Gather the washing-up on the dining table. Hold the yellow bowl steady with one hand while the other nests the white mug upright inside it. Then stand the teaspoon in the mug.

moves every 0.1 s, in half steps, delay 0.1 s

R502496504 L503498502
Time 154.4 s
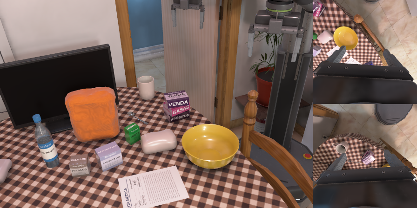C534 R528606555500600500590500457110e518504610 L579596445500600500591500457110e635568485

R500496504
R486494501500504504500
R461492495499510509500e500514512
R436488494499516513500e499524521
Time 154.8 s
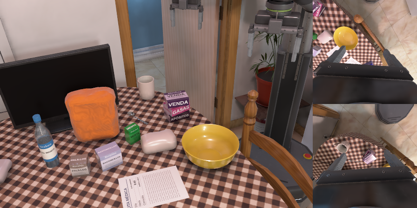C534 R525606555498600500590502455110e518504610 L579596445500600500591500458110e635568485

R413484494498524515500e500532523
R394478497498530515500e499540525
R386476503498536515500e498552522
R386474511499542513500e498564522
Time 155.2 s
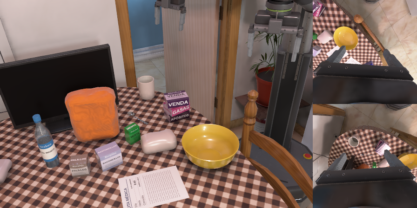C534 R504603552488599500579510439110e518510615 L579596446500600500591500458110e635568485

R393476519500548507500e498576520
R403482525500550500500
R420490529500550493500
R440500529498548487500
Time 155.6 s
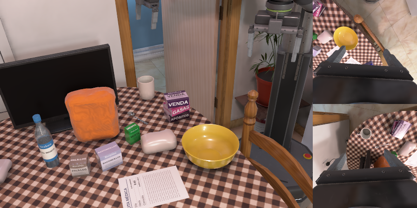C534 R481599556487599505552511415110e518523618 L579596445500600500591500457110e635568485

R461508526500544481500
R481514516498538476500
R496518507498532473500
R506518501499526474500
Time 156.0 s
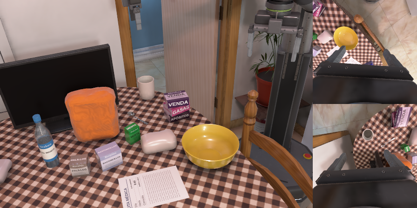C534 R472602560505600505524504403110e517539615 L579596446500600500591500457110e635568485

R511516497500522477500
R515512495499516478500
R515508495499510486500
R510504499500504493500 L505498503
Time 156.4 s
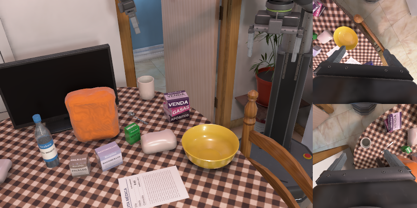C534 R474606558524597502510500400110e516550608 L579596445500600500591500458110e635568485

R506500501
hold
hold
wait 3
R507494504
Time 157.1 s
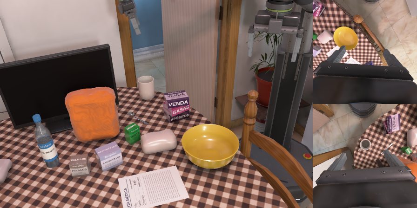C534 R474606558526597502509500400110e516552606 L579596445500600500591500457110e635568485

R509494505
hold
hold
hold
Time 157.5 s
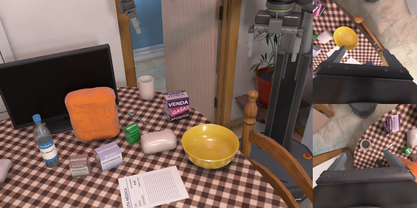C534 R475606558526597502509500400110e516551607 L579596446500600500591500457110e635568485

L494498494497502505460
L485498486496504511460
L473498479494506517460
L464500471492508521500
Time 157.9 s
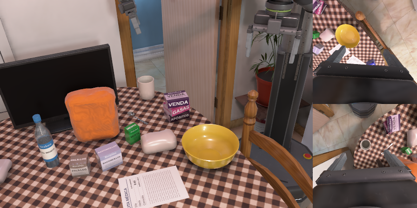C534 R475606558526597502509500400110e516551607 L576596443495600498590504456107e635568485

L456506464489510526460
L455516466490512529460
L463526473489512530464
L472532481487510529500
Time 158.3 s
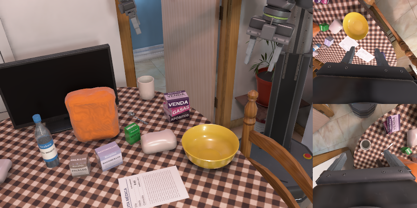C534 R475606558526597502509500400110e516551607 L566599436476597492584517448050e636566482

L477536484488510528500
L479536488490510524500
L487530490493508519500
L492522493493506515500
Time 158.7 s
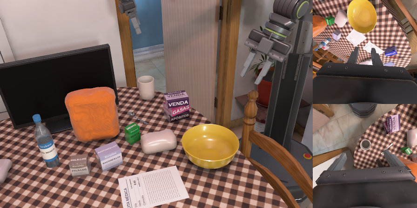C534 R475606559526597502509500400110e516551607 L560607432457590487575527440035e640573484

L497510498
hold
hold
hold
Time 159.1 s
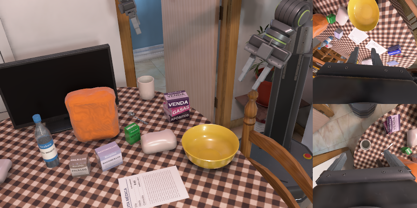C534 R475606558526597502509500400110e516551607 L559609431453587486573530438035e641576485

hold
hold
L506498501
L508496502502500501500
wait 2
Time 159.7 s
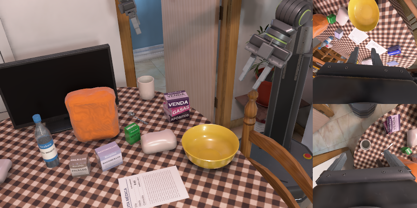C534 R475606558526597502509500400110e516551607 L560609431453587487573530438035e642576485

hold
R503498502 L503500502
R503504502e500516488 L503506502e497500498
R506514501e499526490 L505514503e497512498
R506524501e499536490 L505524503e498522496
R503532502e499544490 L503534502e498528496
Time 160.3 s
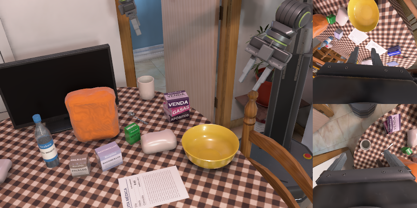C534 R475608558526597502509500400110e516553607 L560611431453587487573530438035e642578485

R503542502e500552488 L502542501e498534496
R503550502e500558488 L503548502e498538496
R503550502e500558488 L503550502e499538497
R503542502e499552490 L503544502e498536496
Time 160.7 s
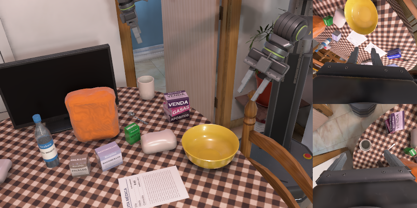C534 R475618558526597502509500400110e516562607 L560621431453587487573530438035e642587485

R506540501e499552490 L505542503e498536496
R506540501e499550490 L505540503e498536496
R503538502e499548490 L503538502e498534496
R503538502e499548490 L503538502e496534495
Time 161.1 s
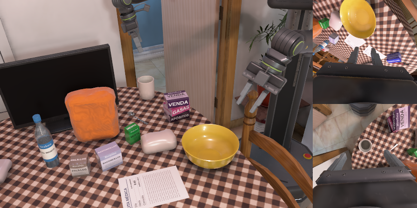C534 R475628558526597502509500400110e516572606 L560631431453587487573530438035e642597485

R503538502e499550490 L503540502e498534496
R503538502e499548490 L504538500e498534496
R503538502e499548490 L504538500e498534496
R505536503e499548490 L503536502e498534496
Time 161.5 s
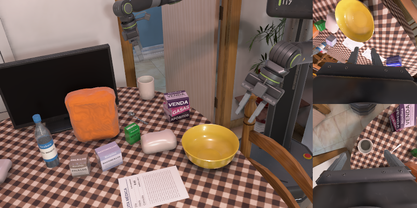C534 R475637558526597502509500400110e516581606 L560640431453587487573530438035e642606485

R506536501e499548490 L503538502e498534496
R503538502e499548490 L503538502e498534496
R503538502e499548490 L503538502e498534496
R503536502e499548490 L503538502e498534496
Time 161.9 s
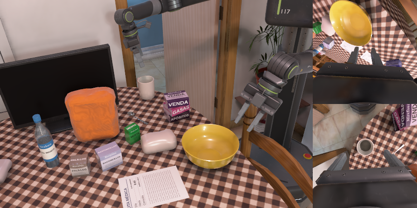C534 R475646558526597502509500400110e516590606 L560649431453587487573530438035e642615485

R503536502e499548490 L503538502e498534496
R503536502e499548490 L503536502e498534496
R504540500e499550490 L503538502e498536496
R504540500e499550490 L503540502e498536496
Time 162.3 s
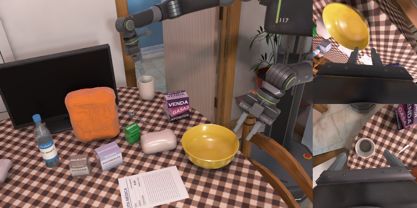C534 R475654559526597502509500400110e516599606 L560658431453587487573530438035e642624485

R503536502e498548492 L503538502e498534496
R503526502e497540493 L503528502e496532495
R503516502e497530493 L503516502e496522495
R503506502 L503506502
